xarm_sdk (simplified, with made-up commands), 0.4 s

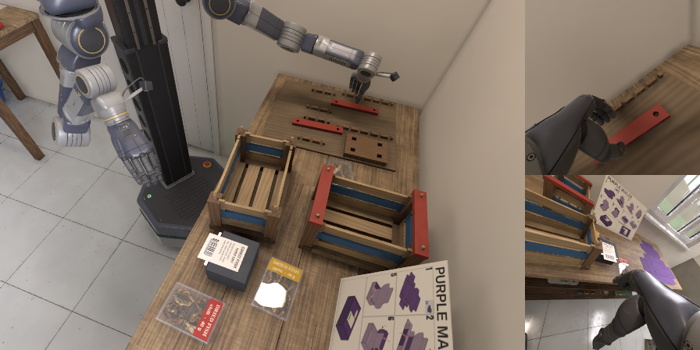R 357 -234 194, 0 0 -100, 100 0 0, 96, tips 15 -12 123, 21 106 124, 4 106 125, -13 107 122, -28 104 102. L 433 667 74, 0 0 -100, 52 -86 0, 47, tips 15 -16 124, 21 -78 125, 4 -78 125, -12 -78 122, -28 -81 109. Base. Camera 930 -362 826, -44 44 -78, 65 76 6
right.set_servo_cartesian([357.1, -234.2, 193.6, -179.9, 0.0, 89.9])
right.set_gripper_position(850)
right.move_thumb(14.9, -12.0, 123.1)
right.move_index(21.1, 105.6, 124.2)
right.move_middle(3.9, 106.3, 125.3)
right.move_ring(-12.5, 106.7, 121.6)
right.move_little(-28.2, 104.4, 102.2)
left.set_servo_cartesian([433.1, 666.7, 74.3, -179.8, 0.0, 31.2])
left.set_gripper_position(415)
left.move_thumb(14.9, -16.0, 124.3)
left.move_index(21.2, -77.8, 125.0)
left.move_middle(3.5, -78.0, 125.2)
left.move_ring(-12.4, -78.3, 121.9)
left.move_little(-27.9, -80.6, 109.3)
base.move(0.0, 0.0, 0.0)

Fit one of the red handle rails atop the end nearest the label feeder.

right.set_servo_cartesian([357.0, -234.3, 193.6, -179.9, 0.0, 89.9])
left.set_servo_cartesian([434.9, 664.6, 38.8, -179.8, 0.1, 30.7])
left.set_gripper_position(418)
left.move_thumb(15.0, -16.4, 124.3)
left.move_index(21.2, -77.2, 125.0)
left.move_middle(3.6, -78.0, 125.2)
left.move_ring(-12.4, -77.8, 121.9)
left.move_little(-27.9, -80.8, 109.3)
base.move(0.1, 0.3, 0.0)
